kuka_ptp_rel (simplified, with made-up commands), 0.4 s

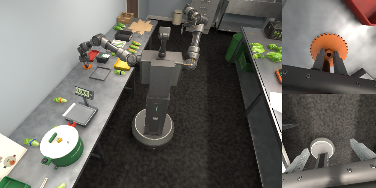R joints 144 10 -146 65 -85 63 120, 565 -284 363, 0 0 -100, 0 -100 0, 110. L joints -50 123 -44 61 12 50 -39, 320 828 23, 0 0 -100, 31 -95 0, 23. Torso joints 637. Base. Camera -1127 100 1146, 68 4 -73, 8 -100 2

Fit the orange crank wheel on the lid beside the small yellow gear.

L: PTP_REL {A1 9.86, A2 3.72, A3 -5.75, A4 2.15, A5 -3.34, A6 4.67, A7 4.40}
L: GRIP(0.0)
